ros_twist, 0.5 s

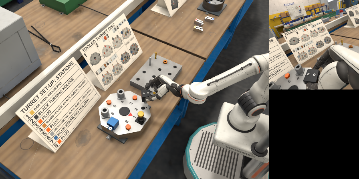R 597 228 165, 67 37 -65, 49 -87 0, 22, tips 20 37 176, 21 97 178, 9 64 89, -15 61 79, -31 60 72. Base. Camera 329 1000 1223, 25 -57 -78, -92 -40 -1

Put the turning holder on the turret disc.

twist: {linear: {x: 0.007, y: 0.042, z: -0.033}, angular: {x: 0.00, y: 0.00, z: 0.14}}
gripper: {position: 0.007}
thumb: {thumb_x: 0.000, thumb_y: 0.000, thumb_z: 0.000}
index: {index_x: 0.000, index_y: 0.000, index_z: 0.000}
middle: {middle_x: 0.000, middle_y: 0.000, middle_z: 0.000}
ring: {ring_x: 0.000, ring_y: 0.000, ring_z: 0.000}
little: {little_x: 0.000, little_y: 0.000, little_z: 0.000}
cmd_vel: {linear: {x: 0.000, y: 0.000}, angular: {z: 0.000}}
